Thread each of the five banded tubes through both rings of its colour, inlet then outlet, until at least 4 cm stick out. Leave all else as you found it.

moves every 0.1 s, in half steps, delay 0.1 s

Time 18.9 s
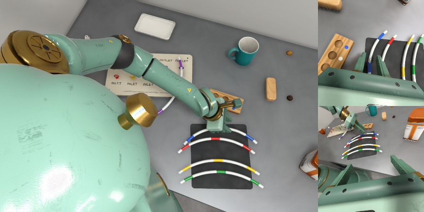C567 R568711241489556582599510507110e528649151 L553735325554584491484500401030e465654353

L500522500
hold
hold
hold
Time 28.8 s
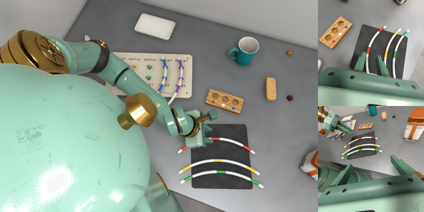C567 R568711241489556582599510507110e528648151 L534722311555583500499501400030e447658353

L556512416499526502500
L555518417500514500500
L546520428
L537518439
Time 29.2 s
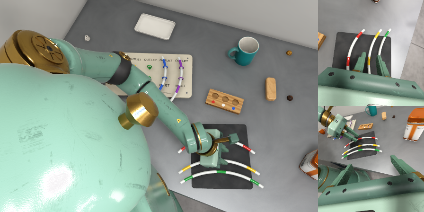C567 R568711241489556582599510507110e528648151 L546726293554584491483501401030e462660345

L526512457
L517506474
L507502488
hold
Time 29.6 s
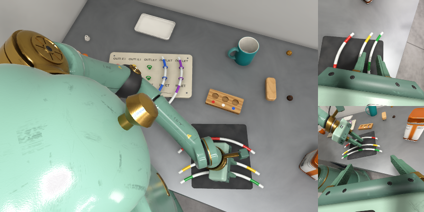C567 R568711241489556582599510507110e528648151 L551728284554584491483500401030e469662335

hold
hold
L500500500
L500502500
L500518500
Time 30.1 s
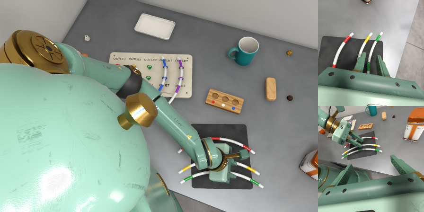C567 R568711241489556582599510507110e528648151 L551728284554584491483500401030e470662335

L499536502
L498544501
L498544499498502499500
L498534499
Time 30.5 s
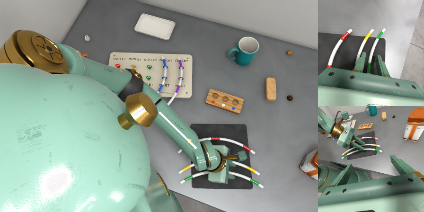C567 R568711241489556582599510507110e528648151 L551736284554584491483500401030e470663333

L498522499500500500500
L498512499
hold
hold
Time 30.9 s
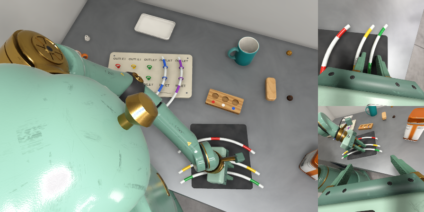C567 R568711241489556582599510507110e528648151 L551741284554584490483500402030e471664330

L500498500500500500470
hold
hold
hold
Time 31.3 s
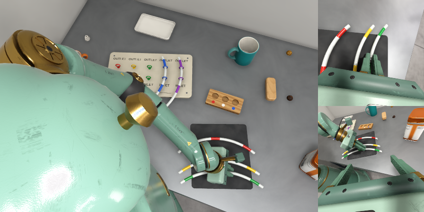C567 R568711241489556582599510507110e528648151 L551740284554584490483500402008e471664330

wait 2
L500474500
L498446501e489498520
L495418505500498500500
L487406511500496500500
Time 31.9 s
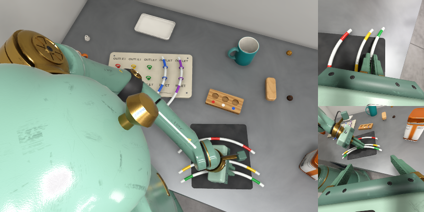C567 R568711241489556582599510507110e528648151 L551733285554584491483500401008e470663333

L464416528501490498500
L440440546501484498500
L420466559501480498500
L412488565501476496500
